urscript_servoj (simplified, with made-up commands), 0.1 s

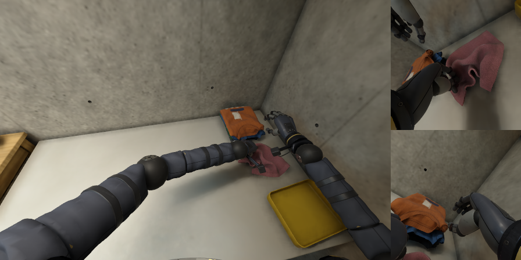R joints 2 43 -9 102 22 -15 21, 608 -334 162, 69 11 -72, 71 12 70, 34, tips 15 23 124, 21 71 126, 4 71 125, -12 72 122, -28 74 110. L joints 52 -14 -85 53 26 -42 34, 522 -251 18, 13 -4 -99, -66 75 -11, 0, tips 14 -67 116, 22 -68 124, 5 -39 121, -13 -54 121, -27 -56 109. Torso joints 739. Base. Head 0 49. Camera 128 0 668, 66 0 -75, 0 -100 0
right: servoj([0.0375, 0.7474, -0.1498, 1.7846, 0.3871, -0.2664, 0.3639])
right: rq_move(165)
right: set_thumb([0.015, 0.023, 0.124])
right: set_index([0.021, 0.071, 0.126])
right: set_middle([0.004, 0.071, 0.125])
right: set_ring([-0.012, 0.072, 0.122])
right: set_little([-0.028, 0.074, 0.110])
left: servoj([0.9163, -0.2517, -1.4914, 0.9297, 0.4493, -0.7328, 0.5918])
left: rq_move(255)
left: set_thumb([0.014, -0.067, 0.116])
left: set_index([0.022, -0.068, 0.124])
left: set_middle([0.005, -0.039, 0.121])
left: set_ring([-0.013, -0.054, 0.121])
left: set_little([-0.027, -0.056, 0.109])
set_torso([0.739])
set_base([0.000, 0.000, 0.0000])
set_head([-0.0007, 0.8496])

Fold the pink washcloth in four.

right: servoj([0.0441, 0.7544, -0.1450, 1.8024, 0.3920, -0.2892, 0.3688])
right: set_thumb([0.015, 0.022, 0.124])
right: set_ring([-0.012, 0.073, 0.122])
left: servoj([0.9197, -0.2557, -1.4927, 0.9213, 0.4655, -0.7333, 0.5779])
left: rq_move(254)
left: set_thumb([0.017, -0.064, 0.115])
left: set_index([0.021, -0.060, 0.122])
left: set_middle([0.004, -0.047, 0.123])
left: set_ring([-0.013, -0.061, 0.122])
left: set_little([-0.029, -0.063, 0.110])
set_base([0.000, 0.000, 0.0005])
